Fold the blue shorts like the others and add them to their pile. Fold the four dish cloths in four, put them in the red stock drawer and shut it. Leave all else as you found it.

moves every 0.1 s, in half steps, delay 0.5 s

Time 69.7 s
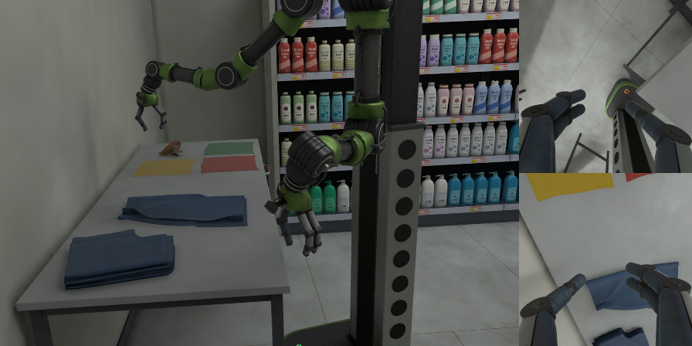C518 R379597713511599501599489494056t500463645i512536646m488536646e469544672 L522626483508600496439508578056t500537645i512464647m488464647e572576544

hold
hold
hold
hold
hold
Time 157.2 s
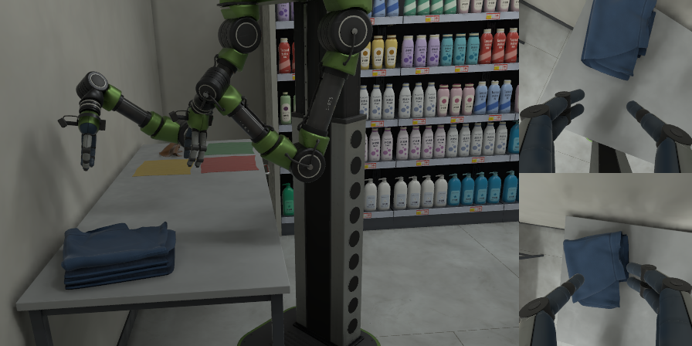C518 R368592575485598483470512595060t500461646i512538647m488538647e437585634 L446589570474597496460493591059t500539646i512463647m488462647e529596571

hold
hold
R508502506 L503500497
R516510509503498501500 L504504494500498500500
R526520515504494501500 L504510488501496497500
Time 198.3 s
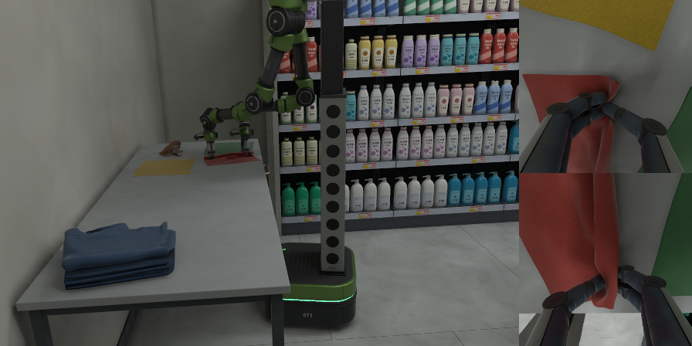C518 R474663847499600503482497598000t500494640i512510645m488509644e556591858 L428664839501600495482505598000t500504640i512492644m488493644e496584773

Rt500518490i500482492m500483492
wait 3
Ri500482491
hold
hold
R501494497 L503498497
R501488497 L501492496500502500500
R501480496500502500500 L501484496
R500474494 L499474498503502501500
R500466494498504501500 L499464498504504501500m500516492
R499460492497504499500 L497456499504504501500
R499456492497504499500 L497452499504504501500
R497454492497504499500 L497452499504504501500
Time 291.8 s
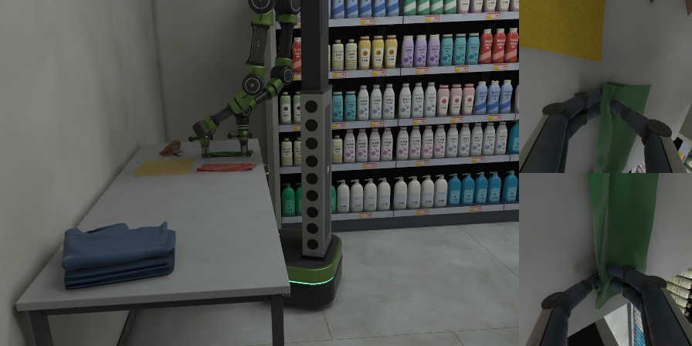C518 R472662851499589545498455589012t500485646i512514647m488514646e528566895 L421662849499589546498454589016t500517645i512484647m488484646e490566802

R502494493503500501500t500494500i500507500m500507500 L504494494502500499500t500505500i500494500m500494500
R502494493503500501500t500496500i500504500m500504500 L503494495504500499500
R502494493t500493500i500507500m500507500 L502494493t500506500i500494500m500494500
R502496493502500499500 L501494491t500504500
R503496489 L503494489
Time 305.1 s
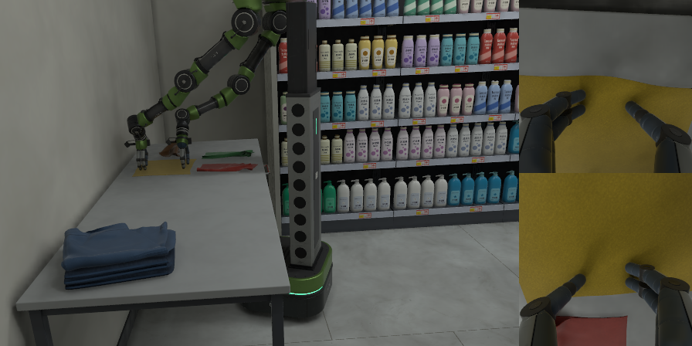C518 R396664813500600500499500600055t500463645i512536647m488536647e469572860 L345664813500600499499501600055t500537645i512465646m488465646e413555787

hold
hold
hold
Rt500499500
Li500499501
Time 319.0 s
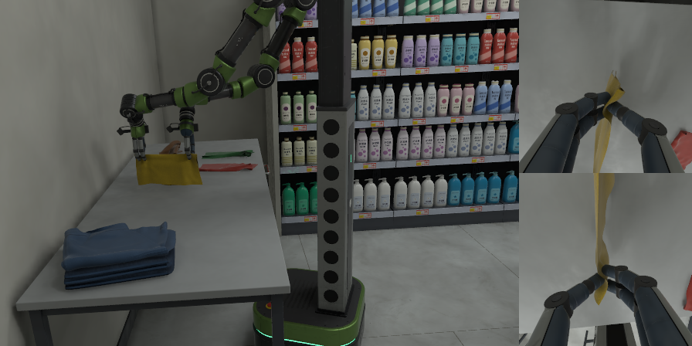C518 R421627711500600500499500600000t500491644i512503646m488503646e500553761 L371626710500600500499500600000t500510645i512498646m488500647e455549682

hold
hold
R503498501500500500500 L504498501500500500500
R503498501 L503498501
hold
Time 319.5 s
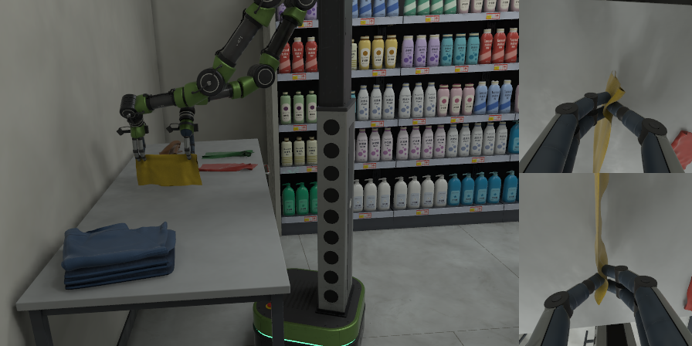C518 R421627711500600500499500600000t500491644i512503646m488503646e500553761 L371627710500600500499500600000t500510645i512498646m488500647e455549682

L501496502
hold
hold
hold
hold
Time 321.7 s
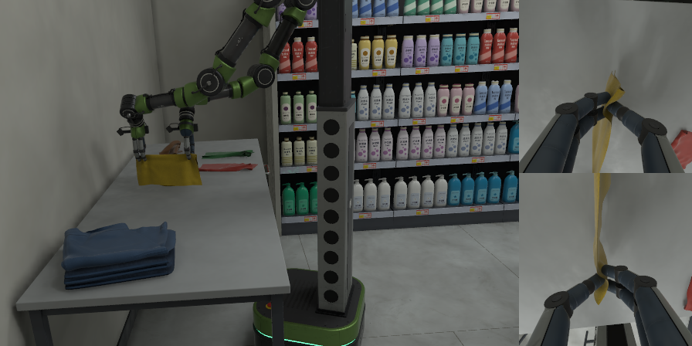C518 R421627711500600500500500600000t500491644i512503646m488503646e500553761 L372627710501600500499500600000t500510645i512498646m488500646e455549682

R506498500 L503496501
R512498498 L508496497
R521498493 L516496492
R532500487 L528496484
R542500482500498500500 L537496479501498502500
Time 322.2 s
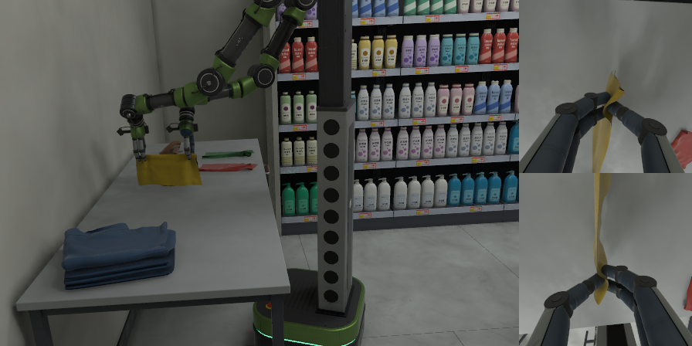C518 R421627711500600500500500600000t500491644i512503646m488503646e500553761 L372627710501600500499500600000t500510645i512498646m488500646e455549682

R554500478 L551496475
R563498473 L560496471
R573500471500498500500 L571498468500498500500
R582500473500496500500 L582498466500496500500
R587500475 L587500469
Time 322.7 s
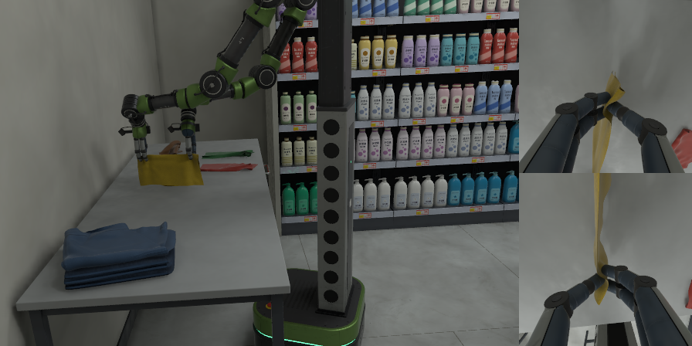C518 R424627709500600500499500600000t500491644i512503646m488503646e503555761 L375627708501600500499500600000t500510645i512498646m488500646e459552681

R588502479 L588500473
R588502485499498498500 L588500479498498501500
R587504490497496499500 L588502485498496501500
R585504497 L586502492
R585504501500496500500 L586502499500496500500
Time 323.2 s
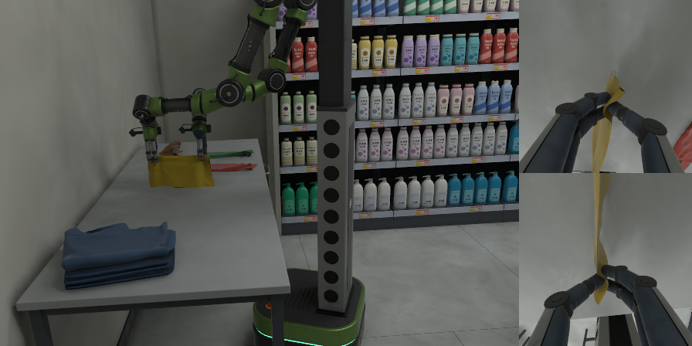C518 R438627703499600501497499600000t500491644i512503646m488503646e514560762 L389627702500600500497500600000t500510645i512498646m488500646e476560677

R585504508 L586504505
R587508513500496500500 L586506511
R591514520 L590514518500498500500
R591522526 L592520522500496500500
R584528529500498500500 L584526525
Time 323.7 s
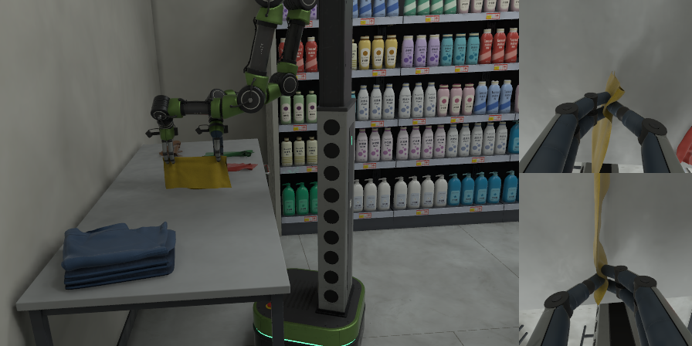C518 R456628701500600500496500600000t500491644i512503646m488503646e527564767 L407628699500600500495500600000t500510645i512498646m488500646e494565676

R570532533497498499500 L570530527
R549534540494498500500 L548532537494498500500
R530536551487498498500 L529534549487498500500
R512536568485500499500 L512536568484500501500
R504540581482500497500 L504540581483500499500
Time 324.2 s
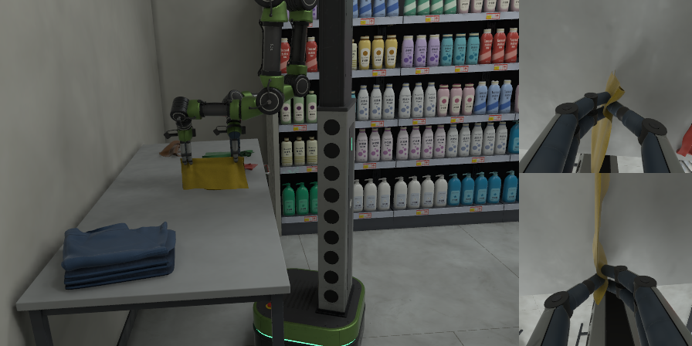C518 R473631705500600500494500600000t500491644i512503646m488503646e540567776 L424631702500600500494500600000t500510645i512498646m488500646e511567675

R500542589480500498500 L498542589483500499500
R498546589478500499500 L496544588481500500500
R498548583477500499500 L496546583477500499500
R498552577472500499500 L498548577472500499500
R499556572470500499500 L499552572470500499500
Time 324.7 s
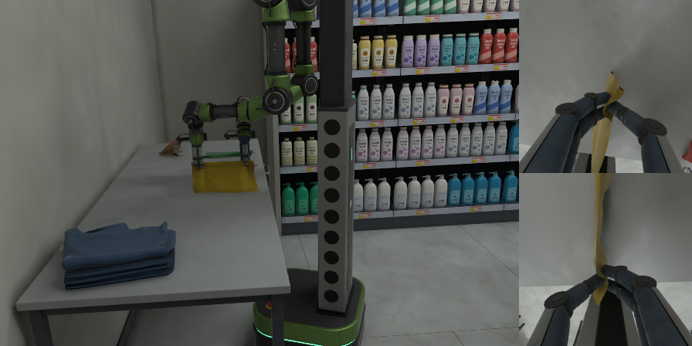C518 R479638716501600492493508599000t500491644i512502646m488503646e550567782 L430639713501600492493508599000t500510645i512498646m488500646e512567674

R498560570470500499500 L498556568470500499500
R498558562472500499500 L498556562472500499500
R499554553474500498500 L497552554475500500500
R498546545477500499500 L498544545479500501500
R499540536481500500500 L499538536483500499500
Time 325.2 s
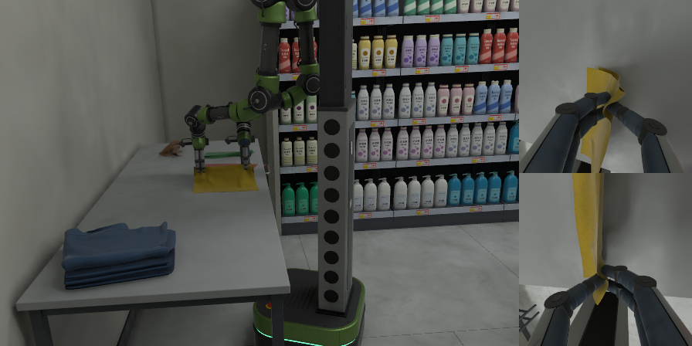C518 R478649733502597475493526596000t500491644i512502646m488503646e554567782 L430649729502597474493526596000t500510645i512498646m488500646e499566682

R501530527485500499500 L498530526487500500500
R500524519489500499500 L499522517491500499500
R502514512 L501512510494500500500
hold
hold
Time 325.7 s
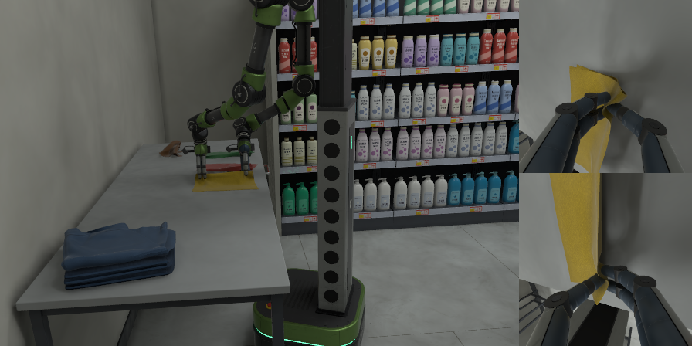C518 R477659743503590457494543590000t500491644i512502646m488503646e546567779 L429659740503590457494543590000t500510645i512499646m488500646e486561697

L501500497
hold
hold
Rt500523487i500482490m500482490 Lt500475485i500519489m500519488
Rt500513494i500493495m500492495 Lt500485493i500508495m500508494
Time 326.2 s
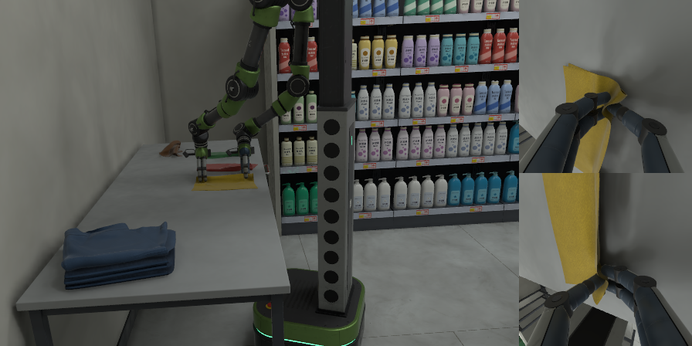C518 R477662746503588453494547588000t500491644i512502646m488503646e541567780 L429662742503588453494547588000t500510645i512498646m488500646e481558703

R502498499498500501500t500499500i500506500m500506500 L500498500t500499499i500493500m500492499
R503498501t500496502i500509501m500508501 L501498502498500501500t500502501i500492501m500490501
R501496504497500499500t500490502i500514501m500513501 L501496504t500509501i500485501m500484501
R499496504t500492502i500510501m500509501 L501496504t500506502i500490501m500489501
R500494506498500501500t500492500i500509500m500509500 L502494506497500499500t500509500i500490500m500490500
R500494506498500501500t500497500i500503500m500503500 L502494506t500503500i500497500m500497500
R500494506t500495500i500505500m500506500 L500494506t500506500i500494500m500495500
R500496506498500501500m500504500 L502494506498500501500i500496500m500497500
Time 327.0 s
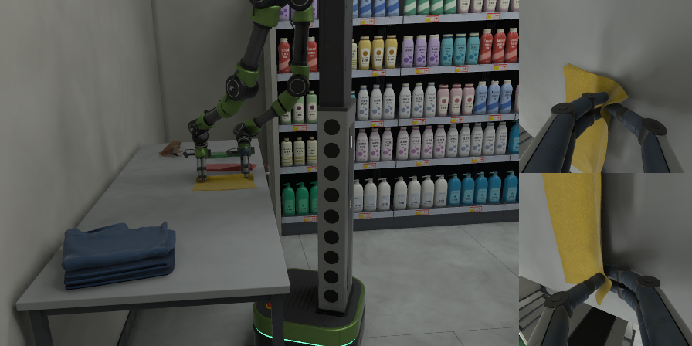C518 R477662746503588452494548588001t500490645i512508646m488508646e541567780 L428662742503588452494548588000t500510645i512493646m488493646e480557704

R500496506t500494500i500506500m500506500 L502494506t500506500i500494500m500494500
R500494506497500499500t500497500i500503500m500503500 L502494506498500501500t500503500i500497500m500497500
R502494506t500494500i500506500m500506500 L502494506t500506500i500494500m500494500
R502494506t500497500i500503500m500503500 L502494506497500499500t500503500i500497500m500497500
R502494506498500501500t500494500i500506500m500506500 L502494506t500506500i500494500m500494500
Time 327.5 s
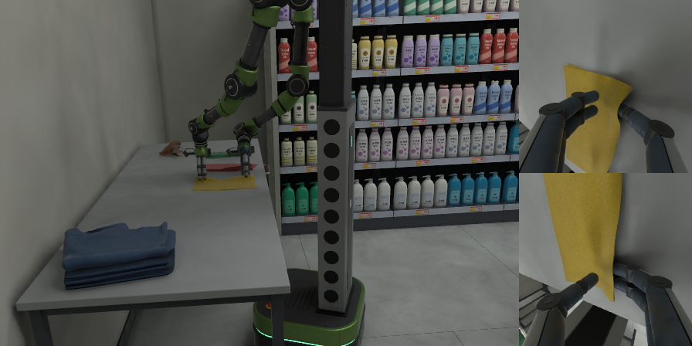C518 R477661747503587451494549587021t500480646i512519647m488519647e541567780 L428661744504587451494549587021t500520646i512481647m488481647e479556705

R500494506t500497500i500503500m500503500 L500494506498500501500t500503500i500497500m500497500
R500496506498500501500t500494500i500506500m500506500 L500494506498500501500t500506500i500494500m500494500
R500496506 L500494506m500495500
R501496510 L501494510
R501496516 L501494515i500498500
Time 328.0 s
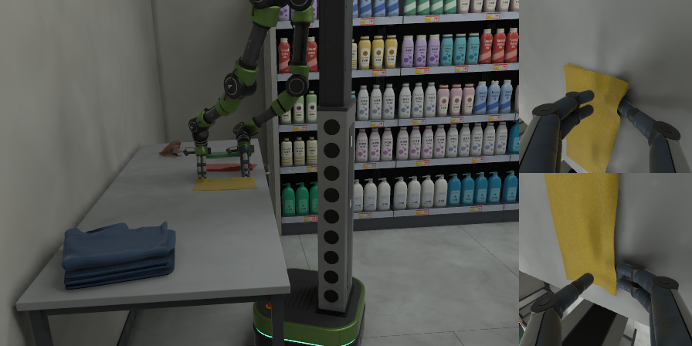C518 R477660749504586450494550586035t500473646i512525647m488525647e541567780 L428661745504586450494550586034t500526646i512475647m488475647e478555707

R501494521 L501494521
R499492528 L501492527
R497490530 L500490532
R498488532 L500486532
R499486523502500499500 L499484523503500501500
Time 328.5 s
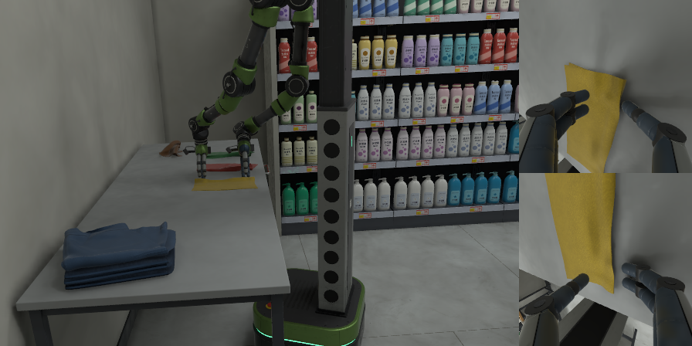C518 R477660751503586449494551586047t500467646i512531647m488531647e540567781 L428660747504586449494551586047t500533646i512469647m488468647e477554709

R501484515506500500500i500501500m500501500 L501484515506500500500t500501500
R502480506513500500500 L502482506513500500500
R503474503517498501500t500499500 L501474504517500501500i500499500m500499500
R503468503524498503500 L501466502523500501500
R501462504528500503500 L501460502528500501500
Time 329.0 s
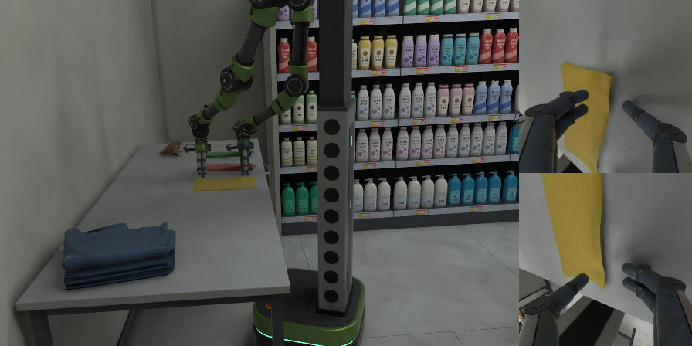C518 R476658757503586449494551586047t500467646i512532647m488532647e540567781 L428658753503586449494551586047t500533646i512468647m488468647e474550714

R501458502530500503500 L501456502530500503500
R500454500530500503500 L500454500530500503500
R499452498530500503500 L497452499530500503500
R501450496530500503500 L495452497530500503500
R499450496530500503500 L490452495532500502500
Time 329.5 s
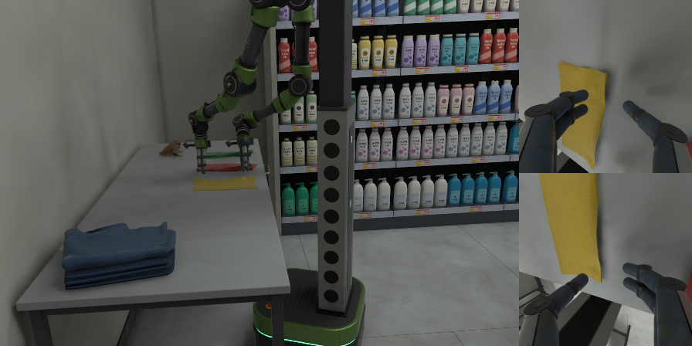C518 R477653759503591458493542591048t500466646i512532647m488532647e548567779 L427653755503591458494542591049t500533646i512468647m488467647e481557705

R499452496530500503500 L487452494532500502500
R499456496528500501500 L485456494528500503500
R499462496524500503500 L487460494524500503500
R499468496520500502500 L490468495520500502500
R501476497515500501500 L491476497515500499500
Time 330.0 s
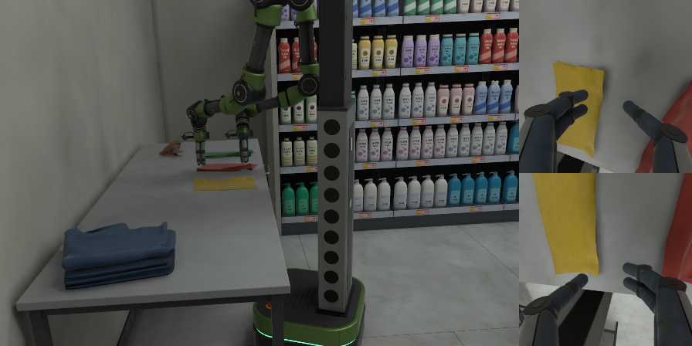C518 R476644759501598479493521598049t500466646i512532647m488532647e556566778 L427644756501598479493521598049t500534646i512468647m488467647e489563693

L495486497508500499500
hold
hold
L502498499
hold
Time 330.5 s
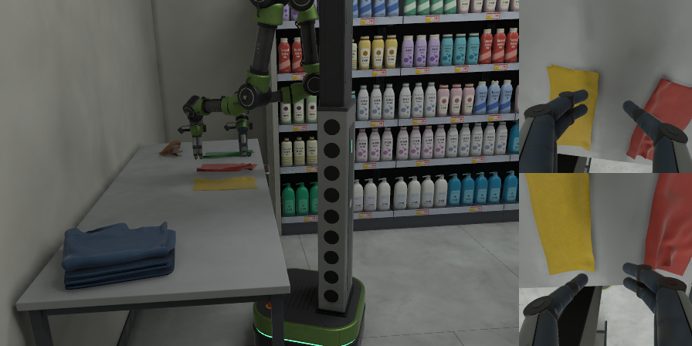C518 R476636759500600497493503600049t500466646i512532647m488532647e560566780 L424636755500600498493502600049t500534646i512467647m488467647e493565688

hold
hold
hold
R501500496 L501500497
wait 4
B501498500
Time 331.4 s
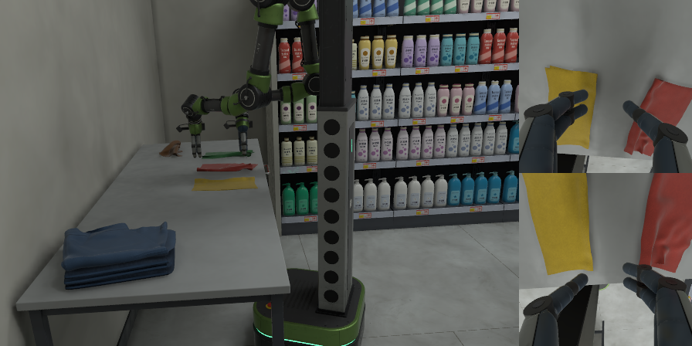C518 R476635759500600500492500600049t500466646i512532647m488532647e560566780 L423635755500600500493500600049t500534646i512467647m488467647e493565687

B505492502
B510484505
B515476507
B520468509
B524461511
B528455513
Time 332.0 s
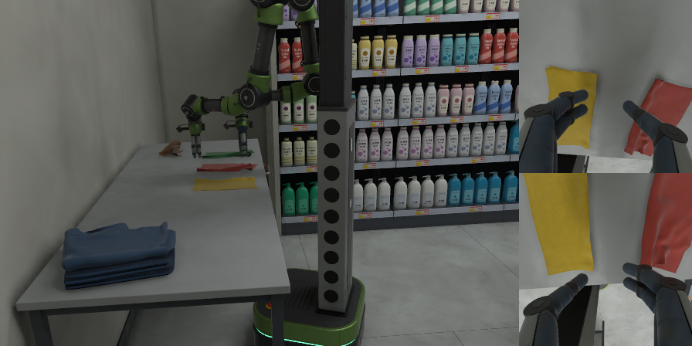C518 R476635759500600500492500600049t500466646i512532647m488532647e559566782 L423635755500600500493500600049t500534646i512467647m488467647e493565689

B531450514
B533447515
B535444516
B536442516
B536442516
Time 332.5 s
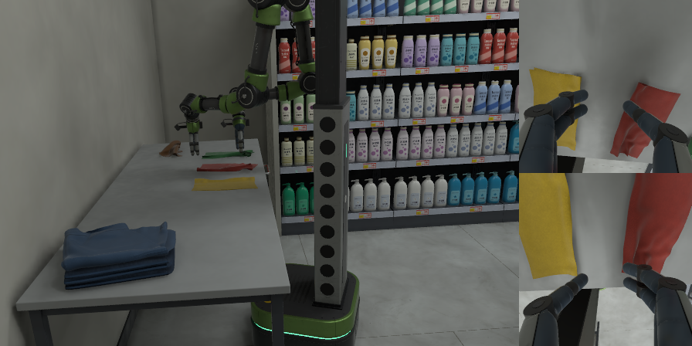C518 R470635775500600500489500599049t500466646i512532647m488532647e552566803 L418635770500600500490500599049t500534646i512467647m488467647e489565708

B535443516
B534445516
B532449515
L503498495 B529453513
B526459511
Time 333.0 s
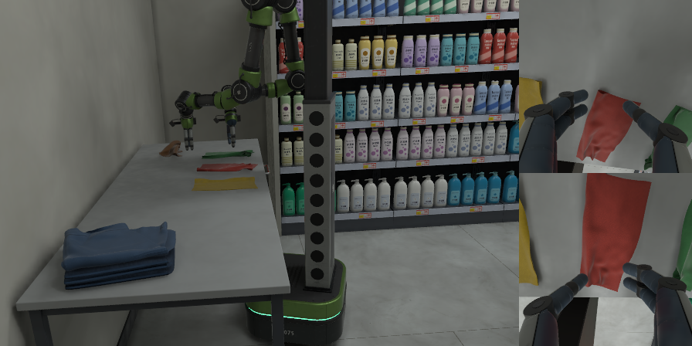C518 R458635805500600500483500599049t500466646i512532647m488532647e538566838 L406635797500600500484500599049t500534646i512467647m488467647e481565739

B522465510
B517472508
B512480506
B507488503
R503498495
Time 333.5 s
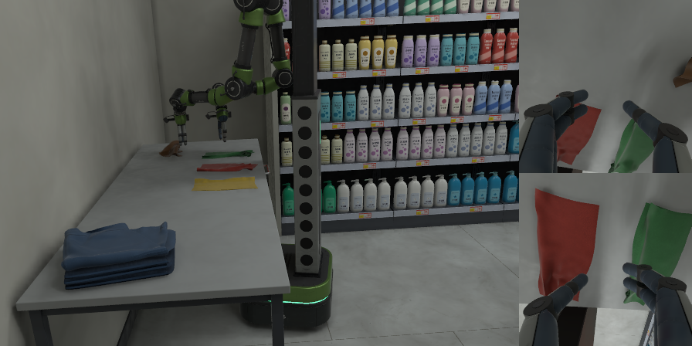C518 R445635833500600500478500598049t500466646i512532647m488532647e524566868 L394635821500600500478500598049t500534646i512467647m488467647e473565766

hold
hold
hold
hold
hold
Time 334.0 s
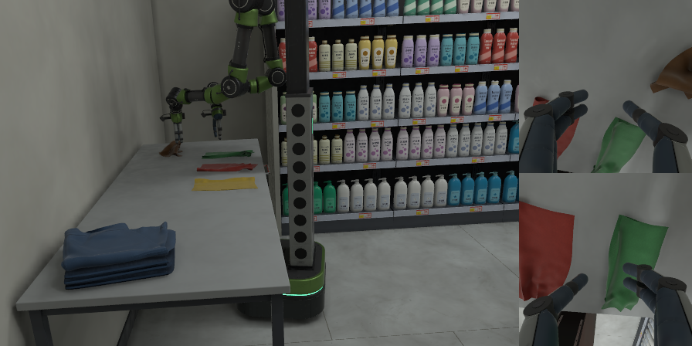C518 R439635844500600500476500597049t500466646i512532647m488532647e519566879 L388635831500600500476500597049t500534646i512467647m488467647e469565776

hold
hold
hold
hold
hold
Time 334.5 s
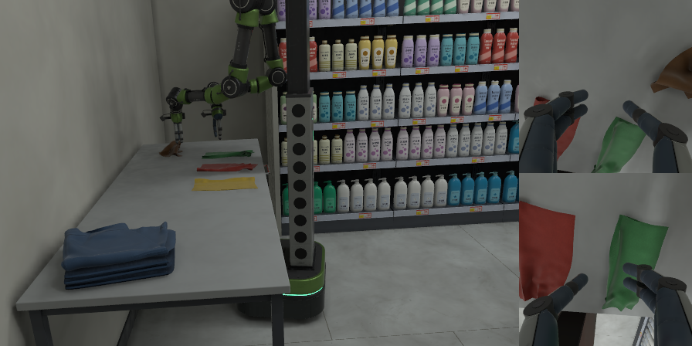C518 R440635843500600500476500597049t500466646i512532647m488532647e519566878 L389635830500600500476500597049t500534646i512467647m488467647e469565776

hold
hold
R497496511500502500500 L502496499
R492492522500504500500 L502492499
R485488539500506500500 L502488499
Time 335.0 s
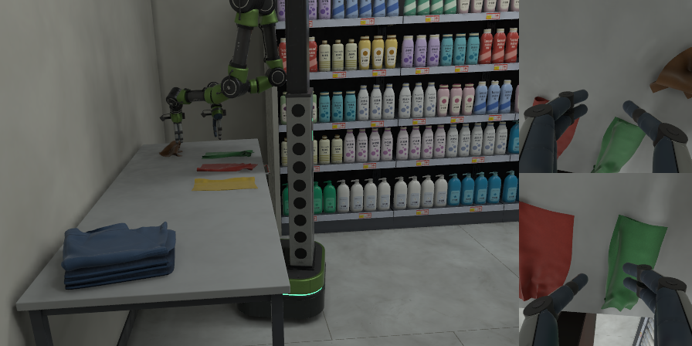C518 R440635843500600500476500597049t500466646i512532647m488532647e519566879 L389635831500600500476500597049t500534646i512467647m488467647e469565776

R479484551500510500500 L502484499
R470480567500512500500 L503480501500502500500
R461476578500516500500 L503476501
R448472591503518501500 L501472504
R441470600503520501500 L501470504500502500500
